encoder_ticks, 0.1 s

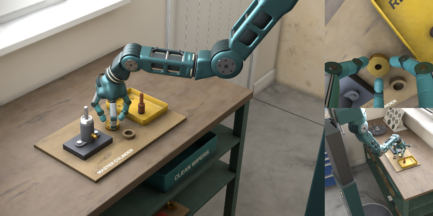R joints -20 23 71 -11 -56 -162, 553 149 41, 0 0 -100, -100 -8 0, 45, tips 0 -30 153, 27 16 152, -28 16 152. Torso joints 756. Base. Camera -173 1355 979, 35 -77 -54, -90 -43 2
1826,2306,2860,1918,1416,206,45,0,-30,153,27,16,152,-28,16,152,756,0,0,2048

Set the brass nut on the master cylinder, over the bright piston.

1826,2307,2834,1914,1442,213,40,0,-28,153,24,14,152,-25,14,152,756,0,0,2048
